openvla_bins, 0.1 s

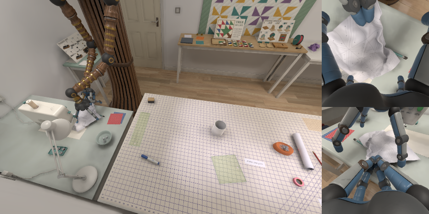R -726 -31 1329, 31 91 -26, -74 40 54, 0, tips 0 -9 183, 12 -2 184, -2 8 183, -14 1 182. L -690 55 1264, 9 59 80, 63 -66 41, 195, tips 0 137 159, 138 0 162, -1 -136 163, -138 0 162. Base. Camera 1811, -4 -65 -76

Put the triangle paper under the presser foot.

128 129 127 128 128 128 0 128 128 128 128 128 128 128 128 128 128 128 128 136 125 121 127 136 140 255 128 128 128 128 128 128 128 128 128 128 128 128 128 128 128
